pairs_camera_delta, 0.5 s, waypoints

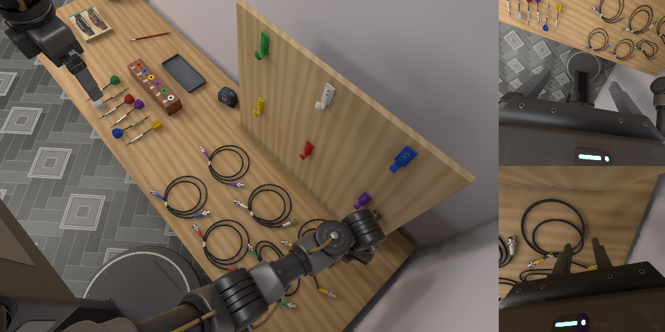R 256 238 857, 5 48 88, 84 46 -29, 37. L -310 -163 554, -1 44 90, 73 61 -30, 110. Base. Camera 941, 1 -44 -90

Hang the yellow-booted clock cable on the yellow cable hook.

R: position x=+6 y=+22 z=+53 rotation rx=+1.1 ry=-2.0 rz=+1.0 | L: position x=+0 y=+0 z=+0 | base forward=+0 left=+0 turn_left=+0.0
